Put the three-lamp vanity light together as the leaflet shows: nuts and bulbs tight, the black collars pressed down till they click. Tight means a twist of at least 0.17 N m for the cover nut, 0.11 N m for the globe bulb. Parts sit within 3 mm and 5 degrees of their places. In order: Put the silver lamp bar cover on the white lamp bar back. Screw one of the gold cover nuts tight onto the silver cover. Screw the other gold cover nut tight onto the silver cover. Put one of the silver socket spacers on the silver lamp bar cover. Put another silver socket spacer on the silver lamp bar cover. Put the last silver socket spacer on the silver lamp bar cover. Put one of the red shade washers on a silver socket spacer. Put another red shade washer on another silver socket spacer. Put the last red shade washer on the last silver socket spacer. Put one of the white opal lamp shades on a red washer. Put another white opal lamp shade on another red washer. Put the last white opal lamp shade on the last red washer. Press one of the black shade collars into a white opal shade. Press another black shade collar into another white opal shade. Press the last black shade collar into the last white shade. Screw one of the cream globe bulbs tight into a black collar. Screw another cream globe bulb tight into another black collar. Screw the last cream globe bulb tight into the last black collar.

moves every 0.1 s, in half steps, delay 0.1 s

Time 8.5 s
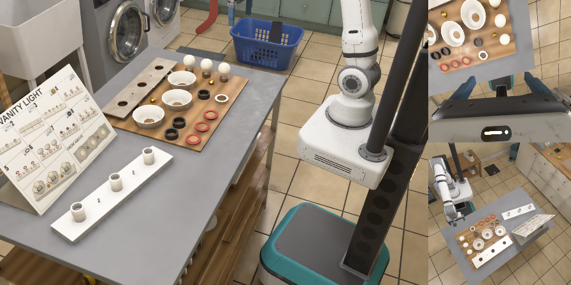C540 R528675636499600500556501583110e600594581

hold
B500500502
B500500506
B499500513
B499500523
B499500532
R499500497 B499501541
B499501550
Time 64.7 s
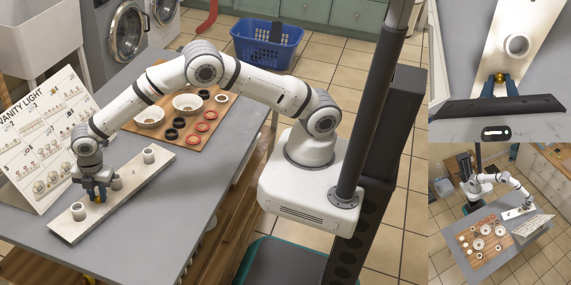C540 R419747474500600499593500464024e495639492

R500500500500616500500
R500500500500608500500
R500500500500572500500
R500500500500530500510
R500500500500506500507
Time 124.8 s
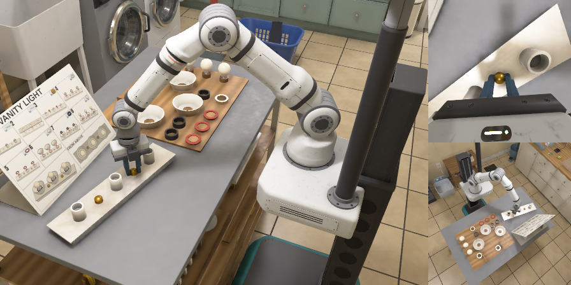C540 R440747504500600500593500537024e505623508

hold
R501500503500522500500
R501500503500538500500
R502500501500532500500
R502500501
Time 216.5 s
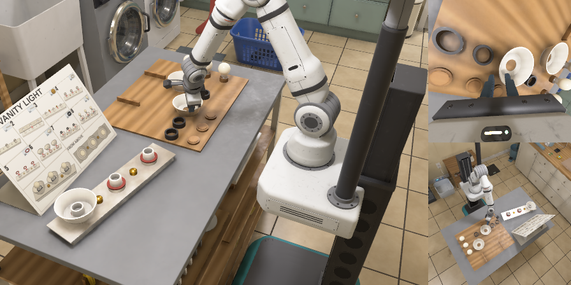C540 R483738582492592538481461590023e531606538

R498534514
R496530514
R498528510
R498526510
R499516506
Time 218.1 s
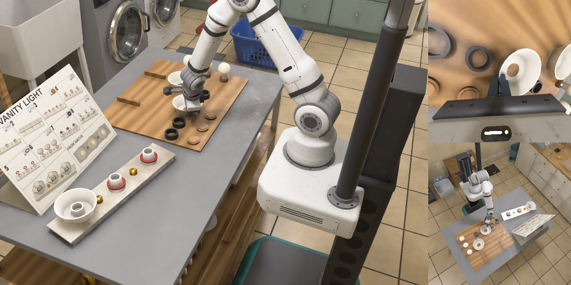C540 R482747586492592538481461590003e525611543

R500464500
R500436500500494500500
R499420497500490500500
R495416491500486500500
R490428478500482500500
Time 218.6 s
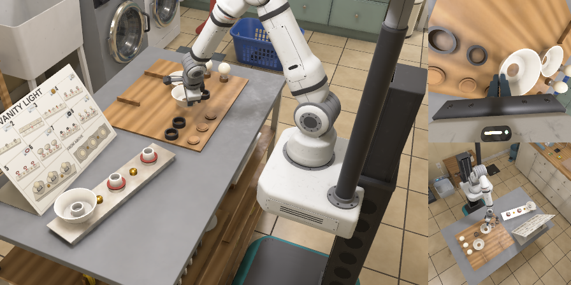C540 R482732585489592537475461589003e536603537

R478446448500476500500
R466464420500474500500
R459480399500474500500
R455490393500474500500
R456498391500474500500
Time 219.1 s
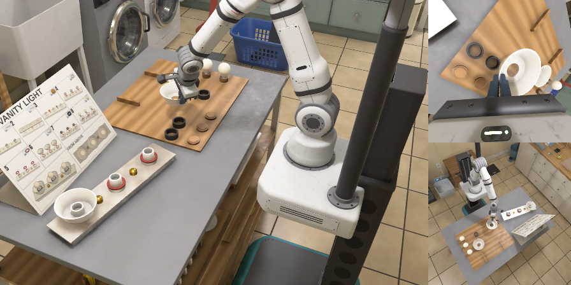C540 R474723566481592535456461581003e541598526

R456500391500474500500
R456502391500476500500
R454500390497476501500
R455500389497476501500
R455500389499474502500
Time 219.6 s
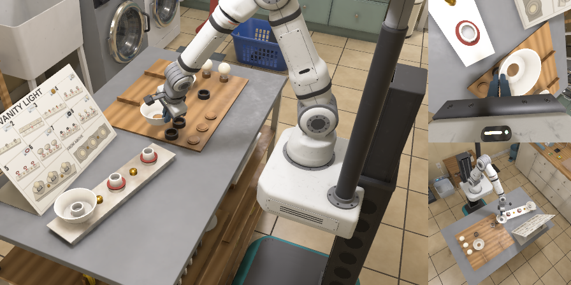C540 R461723535474592529438461568003e537599516

R457500389500474500500
R457502389500476500500
R456500391498476499500
R454500390497476501500
R457502389499474502500
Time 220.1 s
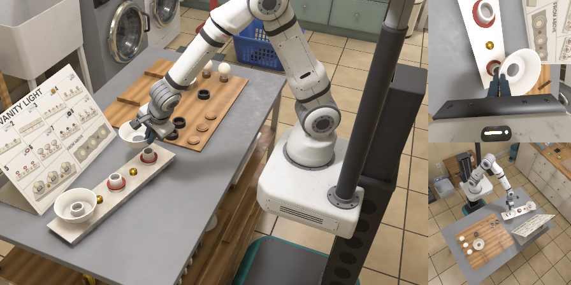C540 R451723510469592523426461555003e532602505

R458504390499474502500
R461510398500474500500
R464516412500476500500
R474524437500480500500
R485526462497486501500
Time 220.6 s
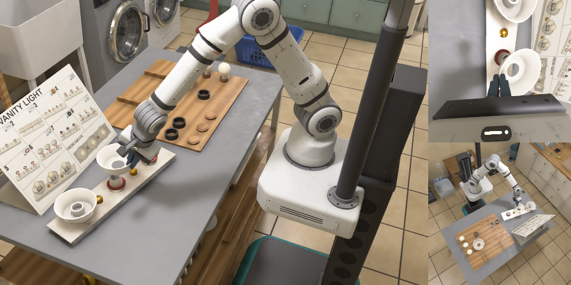C540 R442727485465592516416461537003e525607496

R493516486
R499506497
hold
hold
hold
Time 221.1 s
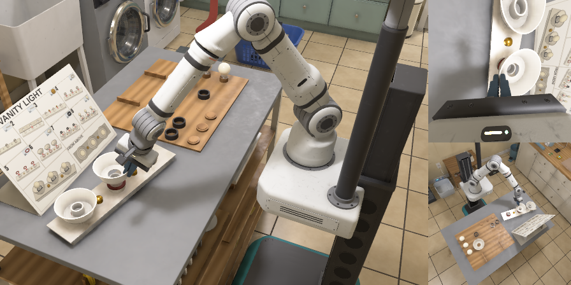C540 R441729484464592515415461536003e524608495

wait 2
R499502502
R497506501
R497510501
R499512502
R499512502
R500512500
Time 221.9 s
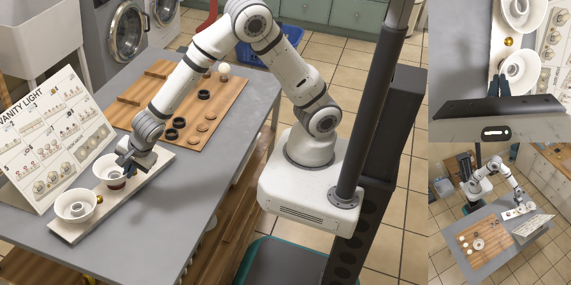C540 R441731485464592515415461536003e522609495

R500512500
R501510498
R500512500
R500512500
R500512500
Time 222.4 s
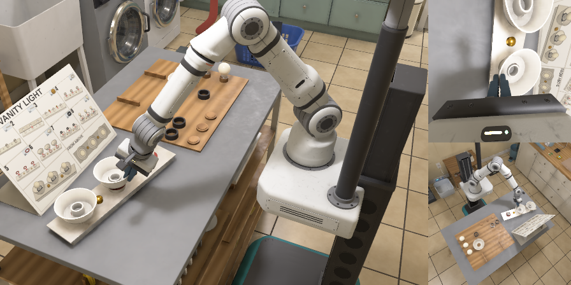C540 R441735484464592515415461536003e520611494

R500510500
R500510500
R500510500
R500512500
R500512500
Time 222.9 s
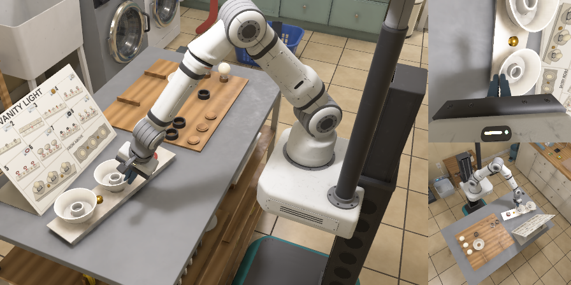C540 R441737484464592515415461536003e519612493

R500512500
hold
R500500500
hold
hold
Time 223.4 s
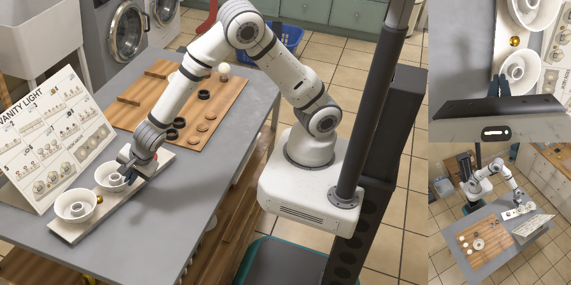C540 R441738484464592515415461536003e518613493

hold
hold
hold
R500500500500500500517
hold
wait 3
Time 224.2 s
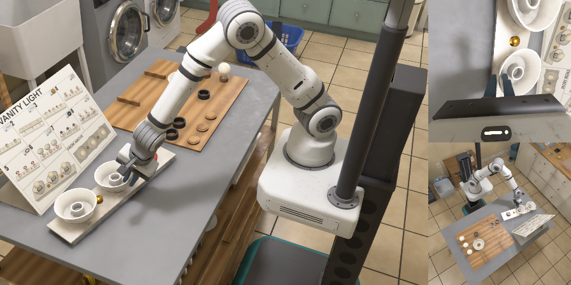C540 R441738484464592515415461536020e518613493

hold
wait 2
R505484498
R511466496
R513446495
R513442500
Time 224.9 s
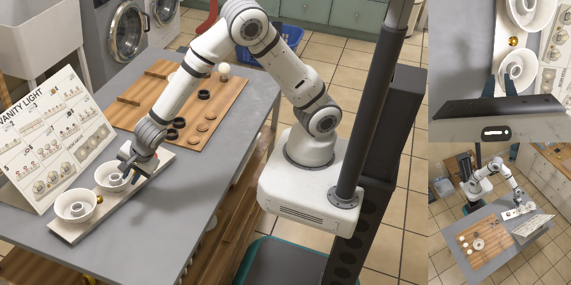C540 R443731484464592515415461536020e522609494

R512450517
R515464540
R519476573
R526486596
R531494609
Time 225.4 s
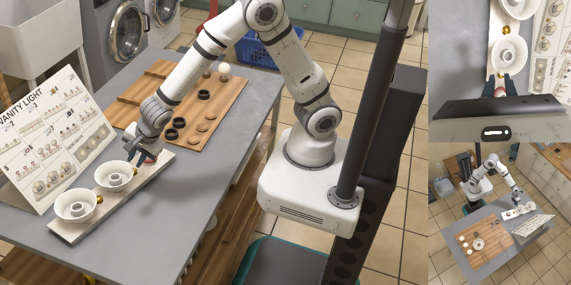C540 R448723500464592515415461536020e531603502

R533498615
R535500615
R534498617
R533498615
R533500615
